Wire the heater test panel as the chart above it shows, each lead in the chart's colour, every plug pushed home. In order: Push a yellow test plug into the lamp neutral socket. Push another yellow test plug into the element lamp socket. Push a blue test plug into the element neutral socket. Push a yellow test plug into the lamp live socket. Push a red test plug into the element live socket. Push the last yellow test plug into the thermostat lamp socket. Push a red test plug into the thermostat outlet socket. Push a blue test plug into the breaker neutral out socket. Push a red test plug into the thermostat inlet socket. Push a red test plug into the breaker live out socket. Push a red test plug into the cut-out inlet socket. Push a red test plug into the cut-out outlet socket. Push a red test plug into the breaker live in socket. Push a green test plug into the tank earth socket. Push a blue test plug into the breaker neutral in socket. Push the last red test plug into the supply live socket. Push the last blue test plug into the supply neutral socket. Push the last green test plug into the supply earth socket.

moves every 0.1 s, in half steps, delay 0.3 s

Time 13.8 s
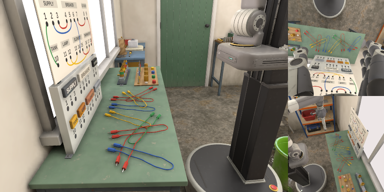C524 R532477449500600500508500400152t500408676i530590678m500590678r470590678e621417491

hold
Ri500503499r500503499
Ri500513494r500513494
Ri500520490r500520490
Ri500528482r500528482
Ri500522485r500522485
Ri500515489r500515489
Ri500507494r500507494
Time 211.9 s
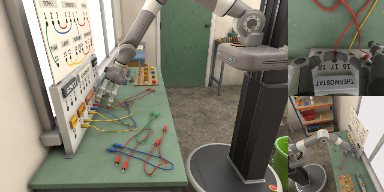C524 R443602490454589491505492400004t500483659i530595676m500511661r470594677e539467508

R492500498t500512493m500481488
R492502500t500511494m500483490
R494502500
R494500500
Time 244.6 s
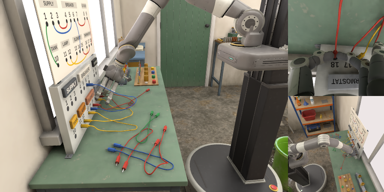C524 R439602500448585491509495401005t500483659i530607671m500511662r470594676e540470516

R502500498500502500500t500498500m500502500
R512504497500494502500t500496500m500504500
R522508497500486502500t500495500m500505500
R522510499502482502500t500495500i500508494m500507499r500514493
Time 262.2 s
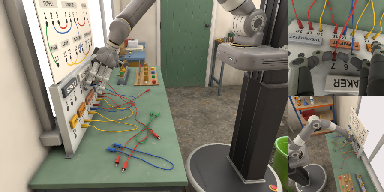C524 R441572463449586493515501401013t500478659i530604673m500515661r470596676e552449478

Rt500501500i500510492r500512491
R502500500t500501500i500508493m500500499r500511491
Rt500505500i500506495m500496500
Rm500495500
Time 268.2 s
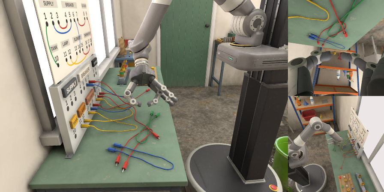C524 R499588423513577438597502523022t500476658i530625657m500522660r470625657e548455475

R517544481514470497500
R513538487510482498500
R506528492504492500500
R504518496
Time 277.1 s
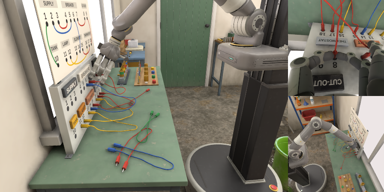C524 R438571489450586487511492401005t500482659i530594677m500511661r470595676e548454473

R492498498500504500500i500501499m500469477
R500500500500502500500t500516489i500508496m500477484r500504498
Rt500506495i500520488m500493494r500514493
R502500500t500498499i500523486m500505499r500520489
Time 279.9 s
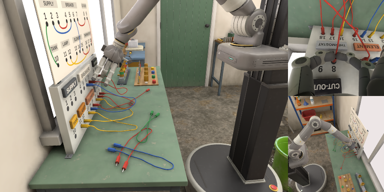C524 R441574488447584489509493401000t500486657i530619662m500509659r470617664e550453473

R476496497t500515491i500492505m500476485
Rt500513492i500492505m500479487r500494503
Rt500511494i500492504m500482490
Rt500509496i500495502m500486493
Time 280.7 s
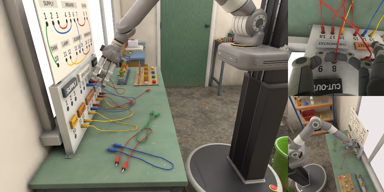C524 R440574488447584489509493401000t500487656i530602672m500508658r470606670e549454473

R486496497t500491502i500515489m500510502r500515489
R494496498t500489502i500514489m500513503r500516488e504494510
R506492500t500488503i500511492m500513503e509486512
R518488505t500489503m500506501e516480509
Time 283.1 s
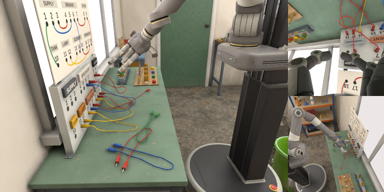C524 R479555498445572541446506416022t500476658i530625657m500522660r470625657e585438445

R549524572488560497500e465506520
R551542568488560499500
R543558560488560501500
R532572547488560503500
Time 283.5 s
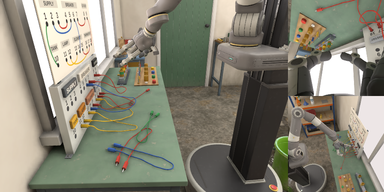C524 R491557514468577556414502448022t500476658i530625657m500522660r470625657e581437451

R517588529490558504500
R503596516492556504500
R498600508492554504500
R496598506492548506500
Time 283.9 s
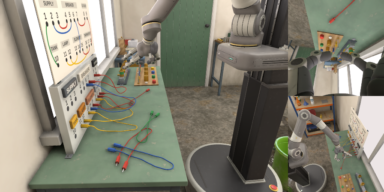C524 R499573525493581558400497492022t500476658i530625657m500522660r470625657e566446452

R496586506494534506500
R498570504496522504500
R500548502498512502500
R502530504
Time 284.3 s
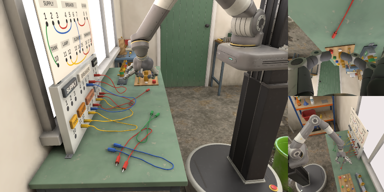C524 R499594526510584554404494528022t500476658i530625657m500522660r470625657e549464454

R502514504498500502500
hold
hold
R500500498500500500500
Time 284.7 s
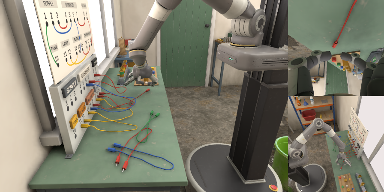C524 R499602527513584552406493534022t500476658i530625657m500522660r470625657e545470455

R500500500
hold
R500502506500510500500
R499508512500520500500
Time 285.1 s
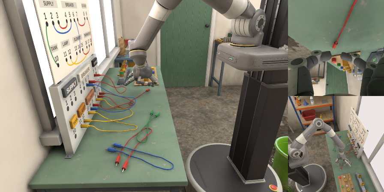C524 R499602527513585552406493534022t500476658i530625657m500522660r470625657e545469455

R499520516500526500500
R501530518500528500500
R501538512500518500500
R500544504
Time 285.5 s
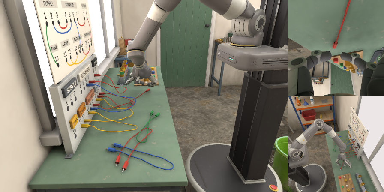C524 R499604529519585550411493546022t500476658i530625657m500522660r470625657e542473457

R502538502
R504524504
R504512504
hold
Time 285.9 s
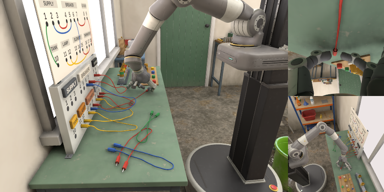C524 R499613531524584548415493553022t500476658i530625657m500522660r470625657e537481460

hold
Rt500501501m500497500
Rt500503501m500495500
R500504502m500495500
Rt500504501m500495500
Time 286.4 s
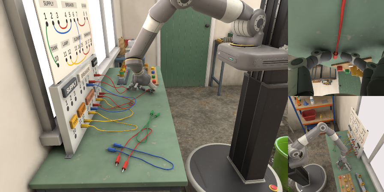C524 R500614531523585548415493552021t500477657i530626656m500522660r470625657e537481460

Rm500495500
R500504502t500503500m500495500
Rt500503500m500495500
Rt500504500m500495500
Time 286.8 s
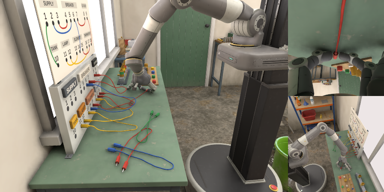C524 R500614531523585548415493552013t500480658i530626656m500516660r470625657e537481460

Rt500500501m500499500
Rt500504497i500496503m500491494r500498502
Rt500511493i500493506m500480486r500494505
Rt500518489i500493506m500471478r500493506
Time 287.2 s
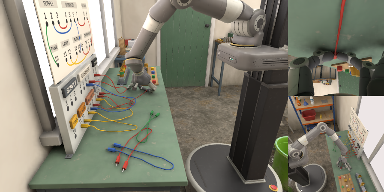C524 R500614531523585548415493552006t500482658i530626656m500512661r470625657e537481460

Rt500518489i500493506r500492506
Rt500519488i500493506m500470478r500492506
Rt500520488i500493506r500492506
Ri500492506r500492505
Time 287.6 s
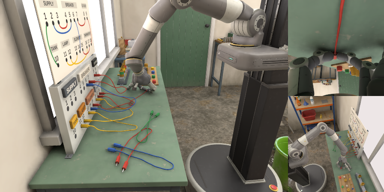C524 R499614531522585548415493552006t500482658i530624657m500512660r470619661e537481460

Rr500492505
Ri500492506r500492505
R502500500r500492505
R502492500i500492506r500492505
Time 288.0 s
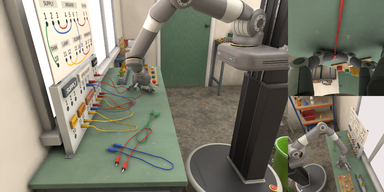C524 R499614531522585548415492552006t500482658i530622659m500512661r470609668e537481460

R502476500r500492504
R500458498500496498500t500519487i500492506
R496438494500486498500t500517489i500492505m500473480r500496502
R492424490500476498500t500514491i500492505m500477485r500494503
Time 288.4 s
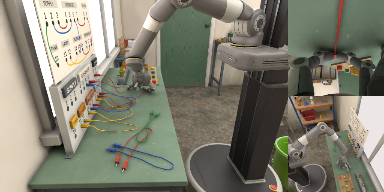C524 R500612531522585548415492552006t500483658i530617662m500512661r470600674e538479459

R487416485500462498500t500510493i500492505m500482489r500493503
R483414481500450498500t500509494i500492505m500484490r500496501
R479414477500444498500t500510494i500492505m500483490r500500499
R475414475500440498500t500512492i500492504m500480487r500503499
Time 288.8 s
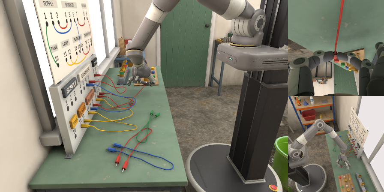C524 R498598530516585551409493540006t500482658i530608669m500512661r470594677e546465457

R467414475500438498500t500514491i500492504m500477485r500503499
R461416474500438498500t500516490m500475482r500502499
R457420474500438498500t500518488m500472479
R455424472500438498500t500519487m500470477
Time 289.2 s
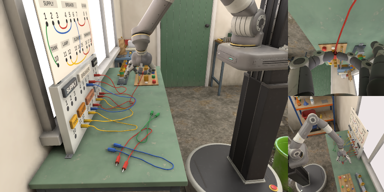C524 R492579524493585552400494496006t500482658i530599674m500512661r470593677e561447458

R453436470500438498500r500501500
R451452468500438500500
R449472466500438500500
R450490462500438498500e500488556
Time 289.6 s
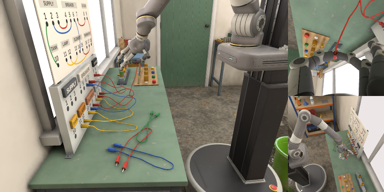C524 R482561518470585543414496450006t500482658i530595676m500512661r470594676e573434469

R452498464498442500500e490496552
R455502466498448500500e486500555
R457504468498450500500e481506565
R455510468498450500500e475512571
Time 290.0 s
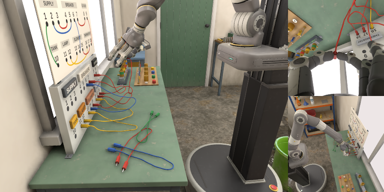C524 R470556510455586526447497415006t500482658i530595676m500512661r470595676e574431480

R453516470498452500500e469520575
R453530476498462500500
R451542482498472500500
R452552488498484500500
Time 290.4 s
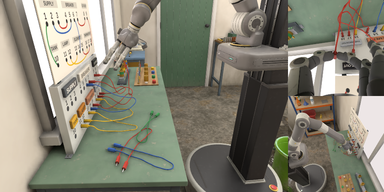C524 R460557502449586507483498402006t500482658i530595676m500511661r470595677e569433494

R458554494498494502500
R464542496498498502500
R472528499
R482516501t500518488m500472480r500499500
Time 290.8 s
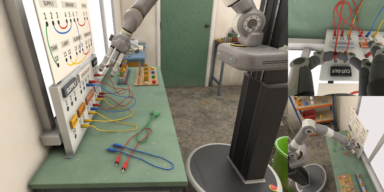C524 R450566499449586498501498400006t500482658i530595676m500511661r470595677e558442502

R490508502t500515490i500496502m500477484r500496501
R494500500t500513493i500493503m500480488r500494502
Rt500511494i500496502m500483490r500497501
Ri500500499r500501500
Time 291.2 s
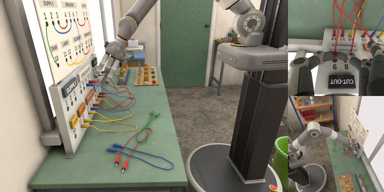C524 R444571499449586497502497400006t500482658i530595676m500511661r470594677e554447503

Ri500503499r500503499
hold
Ri500503499r500502499
R496500502498494500500
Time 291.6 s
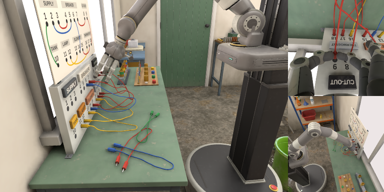C524 R444571499448586497502497400006t500482659i530590678m500511661r470591678e554447503

R492498502498490500500
R490500504t500512493m500481489r500501500
R490500500t500511494m500483490
R490500498
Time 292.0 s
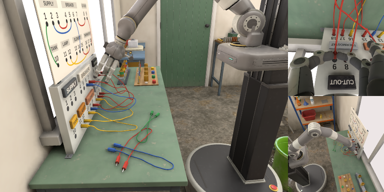C524 R443571499448586495504496400006t500482659i530593677m500511661r470593677e553448506

R492500500
R492500500
R492498500
R492498500
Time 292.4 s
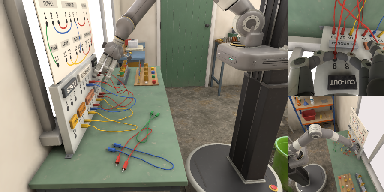C524 R441572499449586494506496400005t500482659i530594677m500511661r470594677e552449507

R490498498t500513492i500501500m500480487
R488498497t500514491m500477485
R484498497t500516490m500474483
R484496497500500502500t500518488m500472480
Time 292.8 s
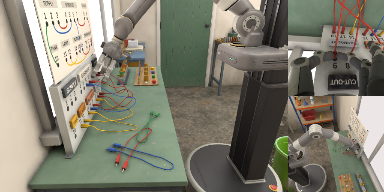C524 R440571499449586494506496400006t500482659i530594677m500511661r470594677e552450507

R482496497t500520487m500469477
Rt500521486m500468476
hold
hold
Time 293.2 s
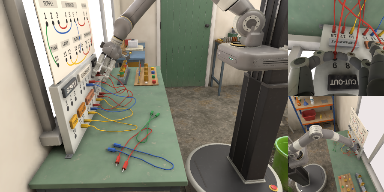C524 R439571499449586493508496400005t500482659i530595677m500511661r470594677e551451508

R492498500500502500500t500515491m500476484
R500500500500500500500t500505497m500492496
R502500500t500499500m500501500
R502500500t500497500m500502500
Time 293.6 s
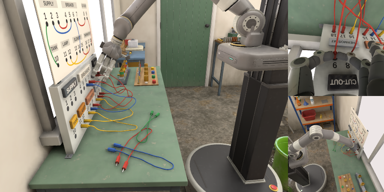C524 R439571499449586492509496400005t500482659i530595677m500511662r470594677e551451509

R512504499500494500500t500496500m500504500
R522508497500484502500t500495500i500502499m500506500r500502499
R522510499498480504500i500515491m500506499r500516491
R516510499498482504500t500500499i500519489m500505499r500519489
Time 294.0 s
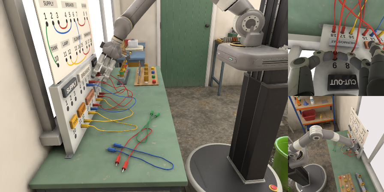C524 R440572498449586491511496401009t500480659i530595677m500513662r470594677e552450510

R508506498500490504500i500519488m500502499r500520488
R502502498500496502500t500502499i500517488r500517488
Ri500512491r500512491
Rt500505500i500509493m500495500r500508493
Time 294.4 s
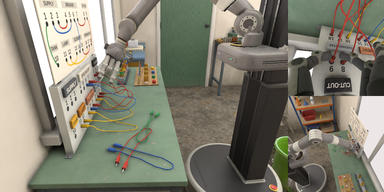C524 R443574498448584485523496403017t500478658i530612667m500518661r470612667e554451519

Rt500505500
Ri500501499m500495500
Rt500501499m500496498
Rt500506497i500497503m500489494r500495504
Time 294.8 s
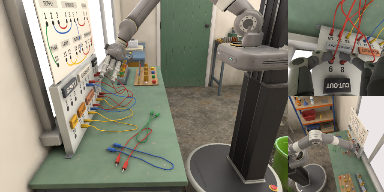C524 R443574498448584484524496403010t500482658i530625657m500515661r470624658e554451519

Rt500500499i500499500m500497498r500500501
Rt500504498i500497503m500493497r500496504
R494498500t500500501i500502498m500505503r500503498
R488498499t500503501m500499503
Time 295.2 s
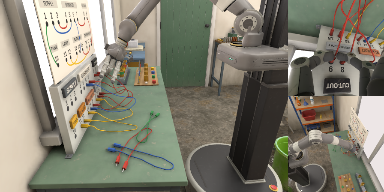C524 R443574498448584484524496403000t500485657i530623659m500508658r470622659e554451519

R484498499t500504501m500498502
R484500499t500505501
R480498499t500501500m500499500
R476496499t500503498i500502498m500493496r500499501
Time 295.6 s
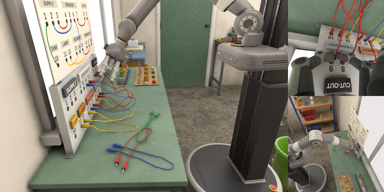C524 R442574498448584484524496403000t500486658i530622660m500510660r470624657e553452519

R470496497t500503498i500500499m500492496r500497503
R468496497i500499501m500491496r500496503
R472496495t500504498m500491496r500496503
Ri500501499m500490497r500497503
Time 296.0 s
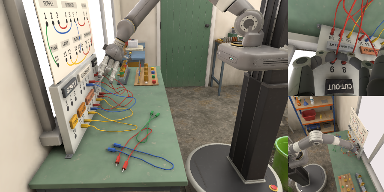C524 R441574499448584484523496403000t500488657i530620661m500510659r470624658e552454519

Rm500490496r500494505
Rt500505499i500499501m500489496r500494505
Rt500505498i500499501r500496503
R480496493t500501500i500500499m500494498r500501499
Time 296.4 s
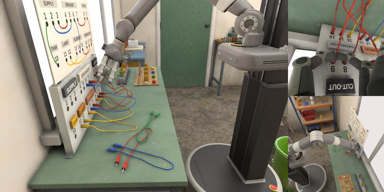C524 R440574499449584484523496403000t500488656i530619662m500510659r470619662e552454519

R484496493t500494501i500503497m500504500r500507494
R490496494t500489502i500505496m500511502r500510492
R500496496t500488502i500510491m500513502
R512490499t500487503i500509492m500513502
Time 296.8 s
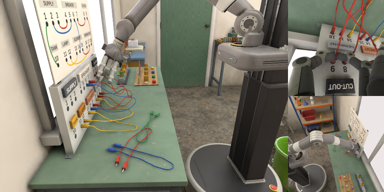C524 R440574498448584484523496403000t500487656i530617664m500510658r470617664e552454519

R524484501t500489503i500505496m500510501
R532474509t500497501i500503497m500504500
R535464516t500501500i500501499m500499500
R538456510m500497500
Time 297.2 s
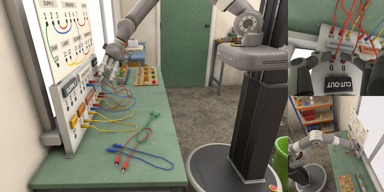C524 R443572498448584484524496403025t500475658i530624658m500523660r470625657e554451519

R540454496
R545460470
R548470446498500498500
R550482418
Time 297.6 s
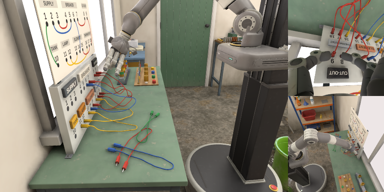C524 R451563499448584484524496403023t500476658i530625657m500522660r470625657e564443520

R550492402500502498500
R542502406500506498500
R534508417500508498500
R529510427500510498500e507488426
